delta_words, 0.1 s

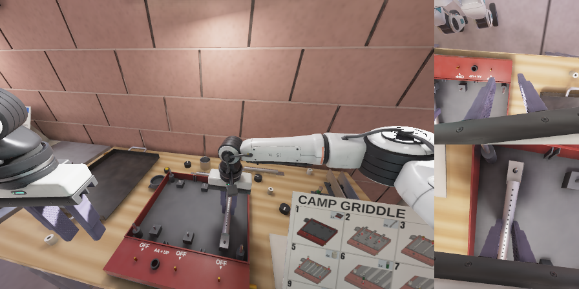R 41 475 323, 1 100 -1, -98 1 18, 21. L -278 315 162, 0 100 0, -100 0 -3, 47. Base. Camera 1379, 0 52 85, 100 0 0

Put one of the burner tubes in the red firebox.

R tipaway 0 open 13 L tipaway 0
